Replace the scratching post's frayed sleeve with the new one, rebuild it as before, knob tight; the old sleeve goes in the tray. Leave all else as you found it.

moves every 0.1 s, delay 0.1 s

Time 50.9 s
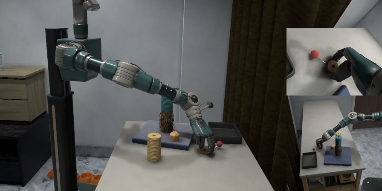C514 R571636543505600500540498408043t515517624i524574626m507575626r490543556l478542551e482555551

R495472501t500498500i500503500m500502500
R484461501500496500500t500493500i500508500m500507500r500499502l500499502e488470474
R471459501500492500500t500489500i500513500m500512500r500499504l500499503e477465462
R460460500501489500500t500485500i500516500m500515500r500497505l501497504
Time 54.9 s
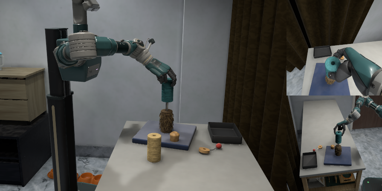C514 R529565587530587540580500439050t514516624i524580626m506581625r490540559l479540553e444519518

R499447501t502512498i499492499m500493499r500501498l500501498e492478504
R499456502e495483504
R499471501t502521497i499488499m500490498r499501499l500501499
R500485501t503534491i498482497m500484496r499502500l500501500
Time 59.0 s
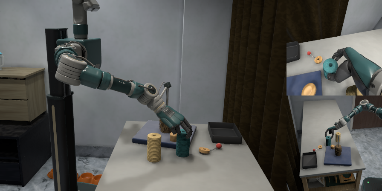C514 R541610534536587532566500425059t515510624i524585626m506584625r489543557l478542552e433542510

R479471526500499500500t500485500i499515500m500516500r501498507l501499503
R480478541500498500500t500485500i499512500m500517500l501497504e493492498
R481484550500498500500t500488499i499508500m500512500r500500503l501499503e503495501
R481486554500498499500i500506499m500506500r500500502l501499503e509496503
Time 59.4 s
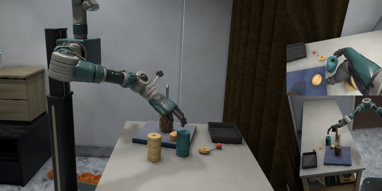C514 R534602545536587533567500426094t515493624i524601626m506602626r490541563l478539556e429539509

R480486554500498499500r500500502e509497502
R480485554501498500500l500500502e513496503
R482489554501498500500e521498507
R485495554501498500500r500500501e529500511
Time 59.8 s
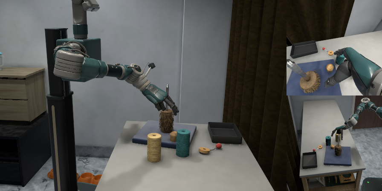C514 R526596566536587534568500427096t515488623i524605625m506606626r490541565l479539559e433538511

R492506548500498500500e533504513
R501516535e530508512
R504519520
R503511508
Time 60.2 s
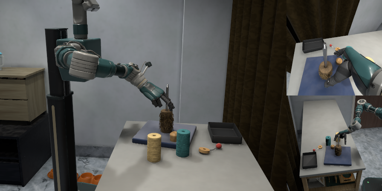C514 R524599583536587534570500428096t515488623i524605624m506606626r490541566l479539560e446539515

R500503502
hold
hold
R503507503t500507502i500495501m500498500
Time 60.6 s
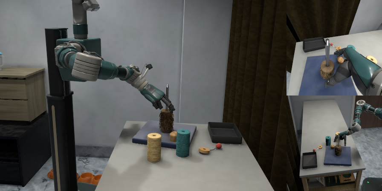C514 R525601584536587534570500428096t515488623i524605624m506606626r490541566l479539560e448541517

R506515504t500513502i500489501m500492500
R508520506t500515501i500486501m500489500
R507518507t500511500i500489500m500489500
R506516508t500508500i500490500m500489500
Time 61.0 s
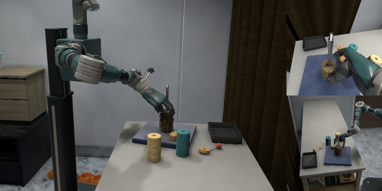C514 R528607585535587535570500428077t515502625i523592626m506596626r490541566l479539560e451544518

R505514507t500510500i500490500m500489500
R503509505t500511500i500489500m500488500
Rt500509500i500495500m500488500e502500501
Rt500497500i500499500m500495500
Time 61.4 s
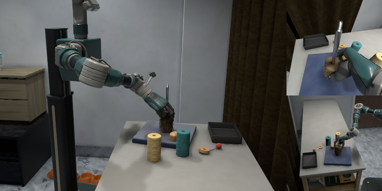C514 R529612587535587535570500428053t515512625i524580626m506581626r490541566l479539560e454547520

Rt500497500m500499500
Rt501516498i499491499m500492498r500500499l500500499
Rt503535492i499482497m500483495r500500497l501500497
Rt504546485i498476494m500477492
Rr500500497l501501497
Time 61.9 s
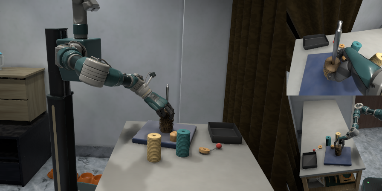C514 R529612587535587534570500428050t515514625i524579626m506578625r490541564l479539558e454547520

Rt504545484i497473493m499475491r500500497l501501497
R499490501t504541487i498476495m499477493
R499475501t503535491i498480496m499481495r500500497l500500498
R500458501t502527494i499484497m500486496r500500497l500500498
R499446501t502519497i499488499m500490498l500500498
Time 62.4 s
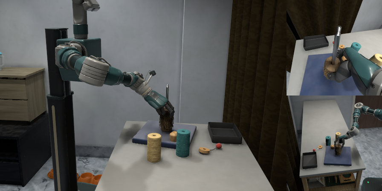C514 R529608587536587534570500428049t515514625i524578625m506578625r490541560l479540554e454545520

R499440501t501514498i499491499m500492499r500501497l500501498e492464496
R499438501t501511499i499493499m500494499e492462498
R500438502t501511499r499501498e492465499
R499439501t501517498i499490499m500491498r499502499l500501500e491470500
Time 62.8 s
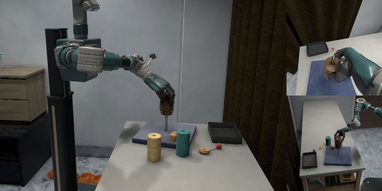C514 R529583587536587534570500428051t515512624i524578626m506578626r491541557l479541552e451529519

R499439501t502528494i499485497m500486496r499501500e491471501
R499438501t504541489i498479496m500480494e491473501
R499443502t504541488i498479495e493476503
R500452502t504540489r500501499e494479503
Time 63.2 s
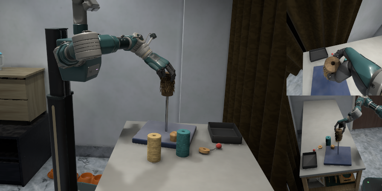C514 R529559587536587534570500428049t515513624i524577626m506577625r490542557l478541552e448518520

R500467502t503536491i498481496m500483495l500500499
R500483501t503531493i498484497m500485496
Rt502524496i498487498m500488497
Rt502518497i498490498m500491498
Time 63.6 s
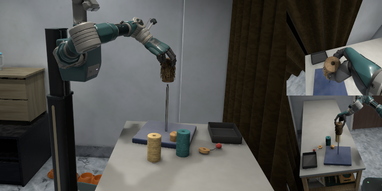C514 R529547587535587534570500428049t515513624i524577626m506577625r490543556l478542551e447514521

Rt502514499i499492499m500493499
Rt502512499i499493499m500494499
Rt501518498i499491499m500492498
R508497501500499500500t502528495i498487498m500488497r500500501l501500501
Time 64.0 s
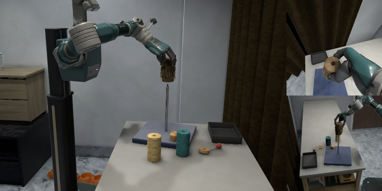C514 R529548587536587534570500428051t515511625i524577625m506577626r490543556l478541551e447514521

R523492501500498500500t503538490i498481496m499483494
R540489502500496500500t503539490
R552491502500495500500t503537491r500500499
R558498502500494499500t503534492i498482497m500484496l500500499e528503518
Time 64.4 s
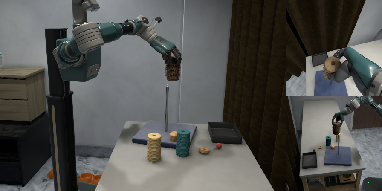C514 R540545587534587536573500431049t515513624i524577625m506576625r490543557l479541552e454515525

R559506501500494499500t502531493i498484497m500486496e529505520
R556516501499494499500t502526495i499487497m501489497
R553526501499495499500t501521497i499489498m501490498
R549534501500495499500t501518497i499490498m500492498
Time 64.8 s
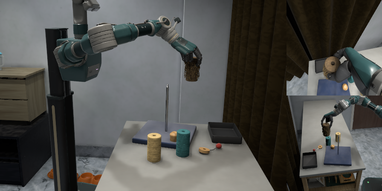C514 R564549587530587538578500438050t515512625i524577625m506577625r490543556l478541551e466519533

R544540501500495499500t501518498m500492498
R539545500500495499500i499490499e523527518
R535549501499495499500t502526496i499487498m500489497e521527519
R532551501500495499500t503534492i498483497m500485496e521531520
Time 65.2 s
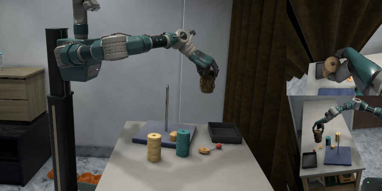C514 R581565587527587541582500443050t515512625i524577625m506577625r490543556l478541551e475529540

R530553502500495499500t503536491m500484495e518532521
R528554501500496499500t503535492
R527554501499496499500t502532493m500485496
R524550501499496499500t502529494i498484497m500486496
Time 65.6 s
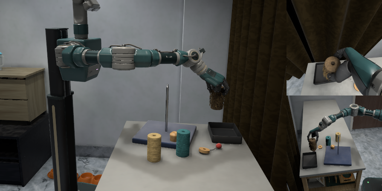C514 R594586587525587542586500449049t515513625i524577625m506577625r490543556l478541551e483542550

R521543501500497499500t502526495i498486498m500488497
R514530501500498499500t502523496i499488498m500490497
Rt502521497i499489498m500491498
R500502502t502519497
